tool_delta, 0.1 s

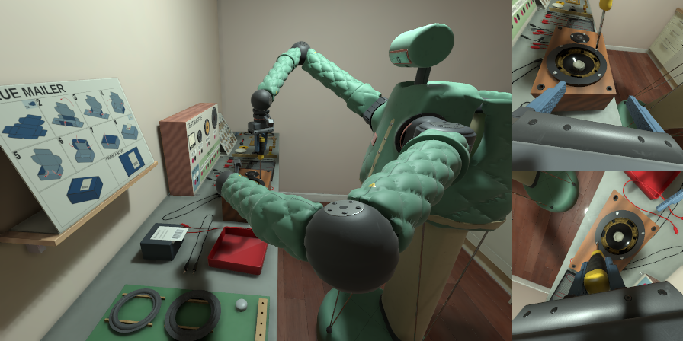R 23 339 1040, 0 100 1, -79 0 -61, 29. L -22 459 860, 29 53 80, 94 0 -35, 110. Base. Camera 1443, 0 40 92, 100 -1 0

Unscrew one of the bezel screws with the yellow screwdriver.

R500500502500500468490 L500500500500500500500 B500500500
